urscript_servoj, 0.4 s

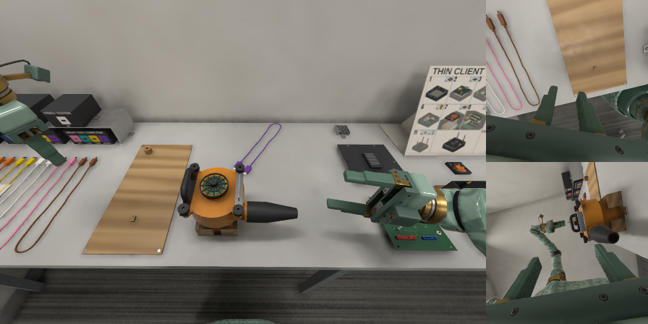R joints -7 56 7 127 156 -62 29, 372 -193 991, 20 98 -1, -2 -1 -100, 83. L joints 112 75 -86 109 145 -130 53, 440 396 1022, 0 -1 -100, -48 -88 1, 30. Torso joints 259. Base. Head 0 48. Camera 178 0 1292, 67 0 -74, 0 -100 0
servoj([-0.1254, 0.9849, 0.1271, 2.2146, 2.7158, -1.0747, 0.5020]) # right
rq_move(63) # right
servoj([1.9568, 1.3082, -1.4937, 1.9057, 2.5300, -2.2610, 0.9275]) # left
rq_move(184) # left
set_torso([0.259])
set_base([0.000, 0.000, 0.0000])
set_head([-0.0008, 0.8361])

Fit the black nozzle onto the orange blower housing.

halt
